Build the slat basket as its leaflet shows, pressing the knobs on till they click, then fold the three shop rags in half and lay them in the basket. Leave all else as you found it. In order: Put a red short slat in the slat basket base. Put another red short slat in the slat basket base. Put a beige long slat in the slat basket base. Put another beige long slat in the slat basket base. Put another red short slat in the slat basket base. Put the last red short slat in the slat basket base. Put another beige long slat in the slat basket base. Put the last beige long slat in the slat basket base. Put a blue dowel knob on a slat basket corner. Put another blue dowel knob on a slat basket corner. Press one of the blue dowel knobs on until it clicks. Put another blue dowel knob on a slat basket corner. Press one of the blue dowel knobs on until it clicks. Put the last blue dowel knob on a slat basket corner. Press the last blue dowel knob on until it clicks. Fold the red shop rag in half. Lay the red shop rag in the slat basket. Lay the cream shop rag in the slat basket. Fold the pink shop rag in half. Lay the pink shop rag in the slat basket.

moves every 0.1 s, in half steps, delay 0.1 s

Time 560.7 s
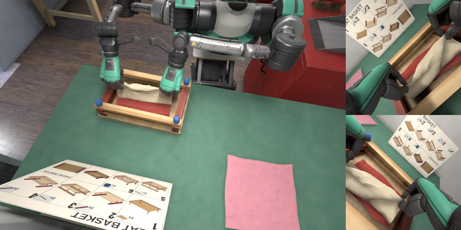C562 R453651365503600505494505400000t515537624i517551624m506545563r490543556l478542551e448626467 L501653360504598518539482590000t515462624i517450624m507455563r490457556l478458551e595601362

R498510487e495504488 L498508487504500499500e496502501
R497510489 L498508487504500499500
R497512489 L498510487
R497512491498500501500 L498508487502500499500
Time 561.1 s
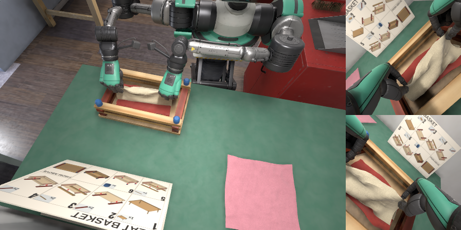C562 R452654362503600505494505400000t515537624i517551624m506545563r490543556l478542551e447627465 L501655357505598521540478589000t515462624i517450624m507455563r490457556l478458551e595603362

R497510491 L497510489502500499500
R498510493 L497510489502500499500
R499508491 L499508491502500501500
R500506494 L499506491502500501500
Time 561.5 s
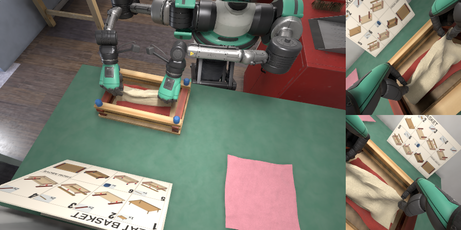C562 R452656360502600504494504400000t515537624i517551624m506545563r490543556l478542551e447626465 L500657355506597523539477589000t515462624i517449624m507455563r490457556l478458551e594604362

R499504496
hold
hold
L500500500
hold
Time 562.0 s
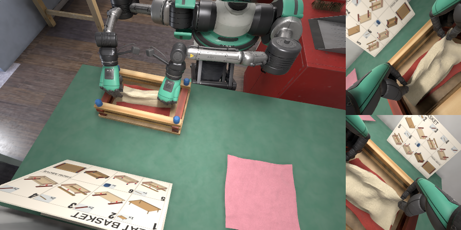C562 R452657359502600504494504400000t515537624i517551624m506545563r490543556l478542551e447626464 L500658354506597524539476589000t515462624i517449624m507455563r490457556l478458551e594605362

hold
R500500500498500499500
R501502498498500501500 L499500498
R499504496496500501500 L499502496498500499500
R500506494496500501500 L498504493
R498510493496500501500 L499506491496500501500
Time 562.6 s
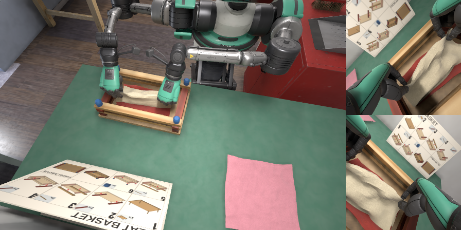C562 R451657359502600502494502400000t515537624i517551624m506545563r490543556l478542551e447626464 L500658353506597523539476589000t515462624i517449624m507455563r490457556l478458551e593605362

R498510493495500503500 L499506491
R498508493495500503500 L499504491496500501500
R500506494496500501500 L499504491496500501500
R499506496496500501500
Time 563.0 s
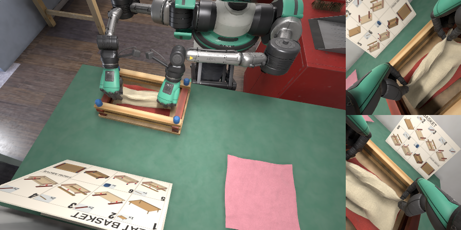C562 R451659357501600499494499400000t515537624i517551624m506545563r490543556l478542551e447626465 L499660351506598521540479589000t515462624i517450624m507455563r490457556l478458551e593606362

R499504498 L499502498498500501500
hold
L500500500
hold
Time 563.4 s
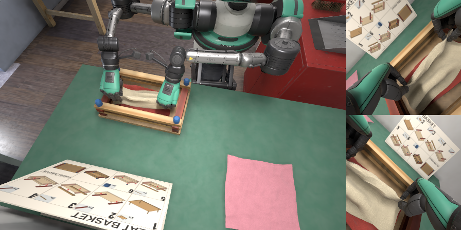C562 R451660356501600497494497400000t515537624i517551624m506545563r490543556l478542551e447626465 L499660350505598519540481590000t515462624i517450624m507455563r490457556l478458551e593606362

hold
hold
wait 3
L501498498
L501496498
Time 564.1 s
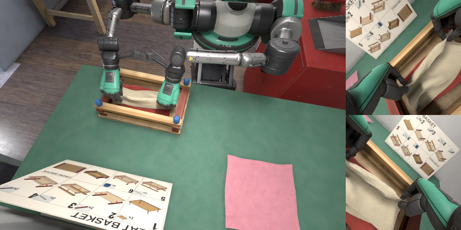C562 R451660356501600497494497400000t515537624i517551624m506545563r490543556l478542551e447626465 L499660350505598519540481590000t515462624i517450624m507455563r490457556l478458551e593606362

R502498501 L501492498
R502496501 L501490498498500501500
R500494500 L499488496496500501500
R500494500 L499486496496500501500
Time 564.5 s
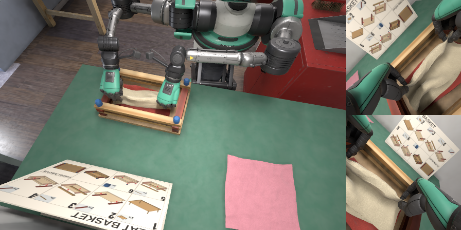C562 R451660356501600497494497400000t515537624i517551624m506545563r490543556l478542551e447626465 L499659350505598518540482590000t515462624i517450624m507455563r490457556l478458551e593606362

L499486496496500501500
R500496500 L499488496493500502500
R500498500 L499492496493500502500
L499498496491500501500
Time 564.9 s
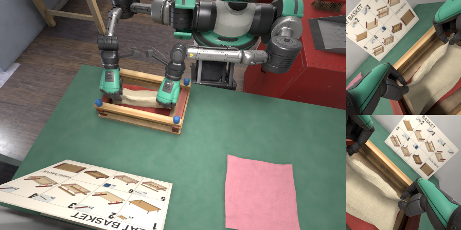C562 R451659356501600497494497400000t515537624i517551624m506545563r490543556l478542551e447626465 L499656349504599514540486591000t515462624i517450624m507455563r490457556l478458551e593604362

R500502500 L499504496491500503500
R499502502 L499506498491500503500
R499502502 L501506498493500502500e501512496
R502502501 L501502498494500500500e501516496
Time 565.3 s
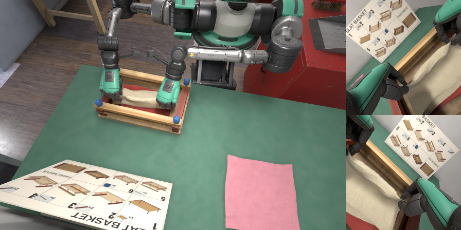C562 R451660356501600497494497400000t515537624i517551624m506545563r490543556l478542551e447626465 L498657347502600507540492591000t515462624i517450624m507455563r490457556l478458551e594604362

L500502500
hold
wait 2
Rt503525490i505478489m500500501r500500501l500500501 Lt502475489i504522489r500500501
Rt501515495i502489495m500498503r500499504l501498502 L500500500498500501500t501485495i502511495m500500503r500502503l501502503
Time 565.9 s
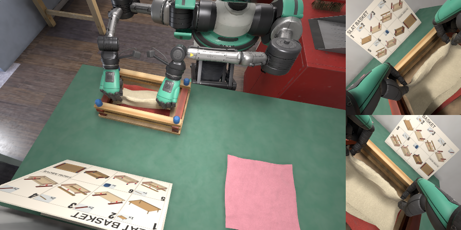C562 R451660356501600497494497400000t515537624i517551624m506545563r490543556l478542551e447626465 L498657347502600505540494591000t515462624i517450624m507455563r490457556l478458551e594606362

R500500500498500499500t500501500i499503500m500500506r500498509l501497505 L500502500t500499499i499496500m500503508r500502505l501502506
Rt500498501i499507501m500499506r500499506l501498507 L501502498496500501500t500501500i499493501m499501508r500502508l501502507
Rt500493501i498512501m500500505 L501502498496500501500t500507500i498488501m500500504
Rt500496501i499507501m500500502r500500502 L500502500495500503500t500505501i499492501m500500502r500500504l500501503
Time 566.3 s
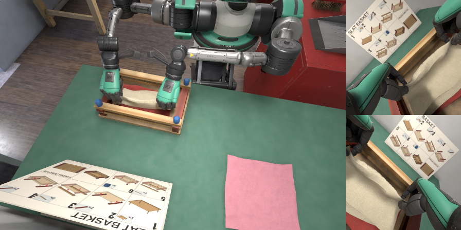C562 R451660356501600496494496400000t515537624i516554625m506544568r490541563l479539556e447626466 L498658347502600504540496591000t515462624i516446625m507457570r490460561l479460556e594606361

Rt500493500i499508500m500500502l500500502 L500502500t500508500i499492500m500500502r500500502
R499500502498500501500t500499500i500501500m500500502 L500502500496500501500t500502500i500498500
Rt500495500i500504500m500500502r500499501 L500502500496500501500t500505500i500496500m500500502
Rm500500502r500499501 L500502500496500501500t500503500e501510498
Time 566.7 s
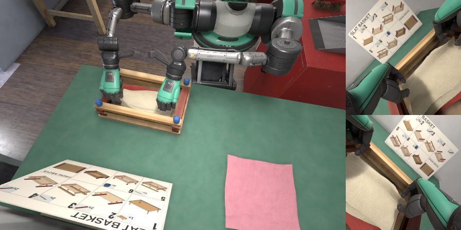C562 R451660356501600495494496400008t515530625i515564625m506544572r490541565l479539559e447626466 L498659347500600501540499592008t515470624i515436625m506456573r490460566l479461559e594606361

Rm500500502 Lm500500501e501518496
hold
hold
hold
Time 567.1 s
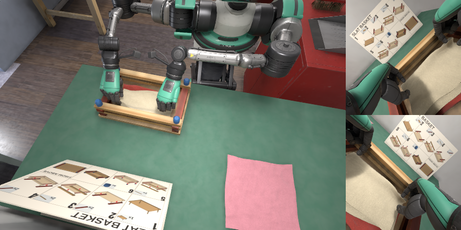C562 R451660356500600495494495400012t515527625i515566626m507544574r490540566l479539560e448626466 L498659347500600499540501592012t515473624i515434626m506456574r490460566l479461559e594608361

hold
R502496501 L500496500
R500490500 L500492500
R500484500 L499484502
R500478500 L501476502
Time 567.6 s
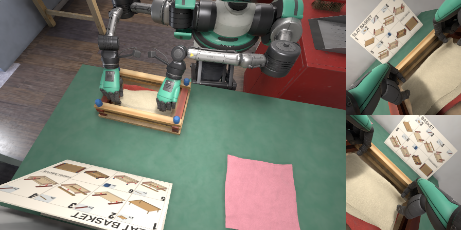C562 R451659356500600495494495400013t515527625i515566626m507544574r490540566l479539560e448626466 L498658347500600499540501592013t515473624i515434626m506456574r490460566l479461559e594607361

R502470501 L501468502
R501462502 L502464501
R500458500e495504490 L500460500
R500458500 L500458500
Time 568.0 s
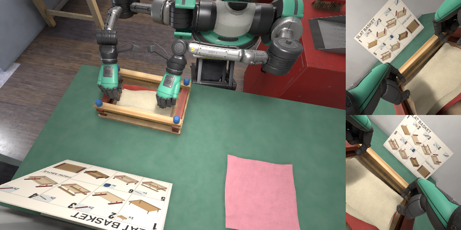C562 R451653357500600495494495400013t515527625i515566626m507544574r490540566l479539560e447626465 L498651347500600499540501592013t515473624i515434626m506456574r490460566l479461559e595605361

R500458500 L499458502e500476506
R499458502 L501458502e501460511
R501458502 L501458502
R502458501t500499500i499502500 L502458501t500502500i499498500
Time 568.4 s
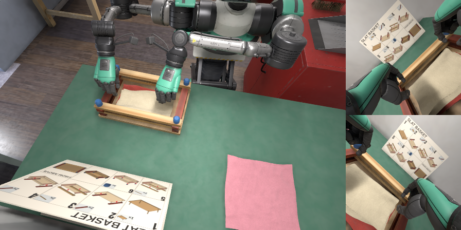C562 R451644357500600495494495400013t515527625i515566626m507544574r490540566l479539560e446626463 L498643347500600499540501592013t515473624i515434626m506456574r490460566l479461559e595600363

R507462498t500498500 L506462500e505474506
R514466496t500499500i500501500 L514464496t500502500i500498500e516460509
R528470492t500497500i500503500 L528470492t500503500i500497500e527468500
R541476488t500499500i500501500e492492472 L543478488e541484490
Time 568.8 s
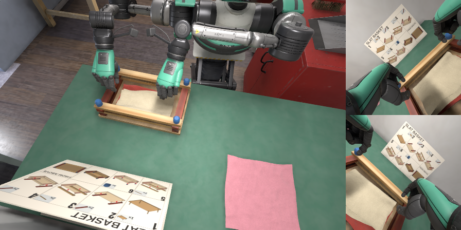C562 R453636356500600495494495400014t515526625i515567626m507544574r490540566l479539560e445624460 L500635347500600499540501592015t515474624i515432626m506456574r490460566l479461559e596593364

R556482482502500501500t500496500i500504500 L558486482500498500500t500504500i500496500e553492483
R568494477t500499500i500501500 L570494477t500502500i500498500e567496481
R573492472502498499500t501495500i500505500 L574492477t500504500i500496500
R577496475t501499500i500501500 L578498476t501502500i500498500
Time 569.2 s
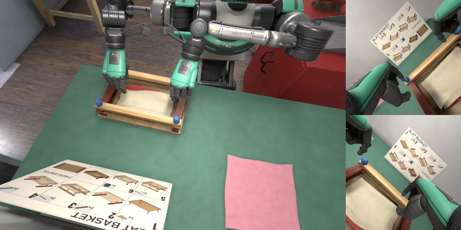C562 R465634352500600496494496400019t515523625i515570626m507544574r490540566l479539560e443622453 L513632343500600498539501592021t515478624i515428626m506456574r490460566l479461559e607591362

R579494474t500495500i500505500 L578496476t501504500i500496500
R579496474502500501500t500499500i500501500 L580498477500498500500t500502500i500498500
R579496474t500494500i500505500 L580498477t500504500i500496500e580502497
R579496474t500499500i500501500 L579498474t500502500i500498500
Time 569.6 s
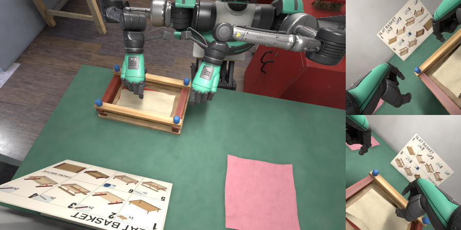C562 R481633347501600498495498400024t515520625i515574626m507544574r490540566l479539560e441618442 L529632338499600498539502592026t515481624i515425626m506456574r490460566l479461559e623592359

R579496474502498499500t500495500i500505500 L579496474t500504500i500496500
R578498472t500499500i500501500 L579500474502498499500t500502500i500498500
R573498466t500495500i500504500 L576500469t500504500i500497500
R572500463t500499500i500501500e517472426 L571500465t500502500
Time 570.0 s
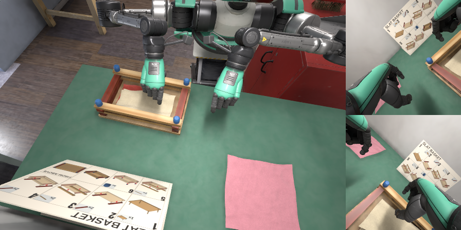C562 R498632341501600500496500400030t515516625i515578626m506544574r490540566l479539560e442612427 L546632332500600499538501593031t515485624i515421626m506456574r490460566l479461559e639594359

R569502458500498500500t500496500i500504500e523470425 L569500460t500504500i500497500
R565500453t500498500i500502500e527472427 L565502457t500502500
R560506447t500496500i500504500e531480426 L563506450500498500500t500503500i500497500
R559506443i500502500e536482430 L561506445
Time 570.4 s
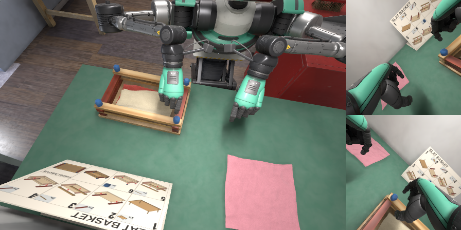C562 R512633332501600500497500400035t515513625i515581626m506544574r490540566l479539560e447607412 L560632324500600499538501593036t515488624i515418626m506456574r490460566l479461559e652597362

R559506443500498500500t500497500i500503500e540482431 L561506445500498500500t500503500i500498500
R559504443t500497500 L561504445i500498500e531512514
R559504443i500503500 L561506445501498498500t500503500i500498500e529512513
R557504442498498499500t500497500i500503500 L559504445498498499500i500497500e529508515
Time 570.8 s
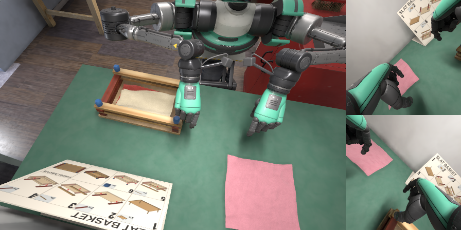C562 R525634320501600501498501400040t515509625i515584626m506544574r490540566l479539560e456603397 L573633312500600499537501593040t515491624i515416626m506456574r490460566l479461559e661601365

R557508442 L558508447t500502500
R557506442498498501500t500497500i500503500 L559504445500498500500t500502500i500497500
R559506443 L561504445t500502500
R559506443498498499500 L561506445500498500500t500502500
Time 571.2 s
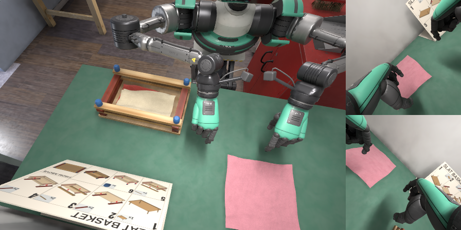C562 R537635308501600501499501400045t515506625i515588626m506544574r490540566l479539560e467601385 L585635301500600499535500594044t515493624i515412626m506456574r490460566l479461559e666604368

R557506442e561498458 L558506447498498499500
R553508443e562498462 L554510447
R546512445e561500466 L546512447
R539518447 L541518450500498500500
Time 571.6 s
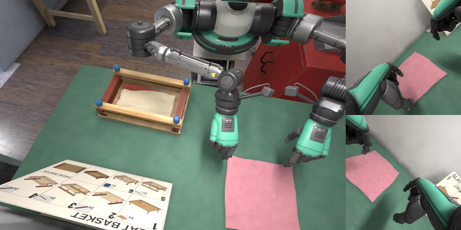C562 R549637296502600501500501400046t515505625i515589626m506544574r490540566l479539560e480601375 L597636289500600499534501594046t515495624i515412626m506456574r490460566l479461559e668606369

R530520449498498499500 L530522449
R523526451 L523524451
R519530451 L519528451
R517530453 L518530453
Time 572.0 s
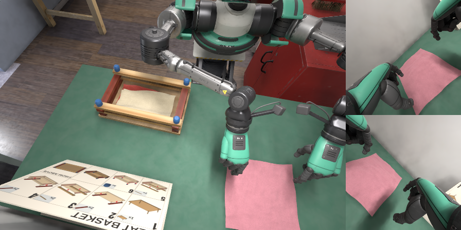C562 R556642286502600501501501400046t515505625i515589626m506544574r490540566l479539560e492603370 L604641279500600499534501594046t515495624i515412626m506456574r490460566l479461559e666609367

R515530452 L517532453e477506485
R514530454 L517532453
R514530454 L514528454
R515528457 L513530458
